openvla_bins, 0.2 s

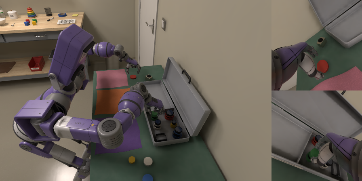R 116 135 1012, 0 77 64, 100 -5 6, 30, tips 19 24 124, 23 70 126, 6 68 125, -10 43 55. L -22 -149 1371, -1 77 63, -99 10 -13, 68, tips 15 -5 125, 23 -88 125, 7 -88 125, -10 -40 66. Base. Camera 1613, 0 -77 -64

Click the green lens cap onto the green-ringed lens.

128 128 128 128 128 128 40 127 128 129 128 128 128 128 128 128 128 128 128 128 128 128 128 128 128 180 128 128 128 128 128 128 128 128 128 128 128 128 128 128 128
